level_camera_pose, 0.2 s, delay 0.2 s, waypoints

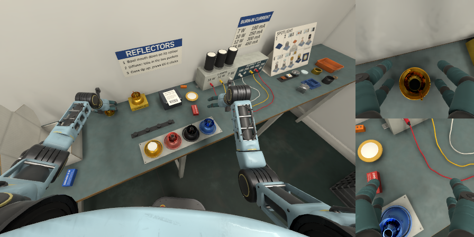R 237 535 474, 5 85 53, 100 0 -9, 112, tips 19 -66 131, 19 66 131, -19 66 131, -19 -66 131. L -426 626 520, -8 86 50, 99 0 16, 73, tips 19 45 131, 19 -45 131, -19 -45 131, -19 44 131. Base. Camera 1456, 0 82 58, 100 0 0
R559634369505585553600500491112t500500500i500500500m500500500r500500500 L394656380492586550599500516073t500500500i500500500m500500500r500500500 B500500500

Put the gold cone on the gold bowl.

R559634368506585553600500490112r500499500 L394657380492586550599500516062t500492500i500508500m500509500r500491500
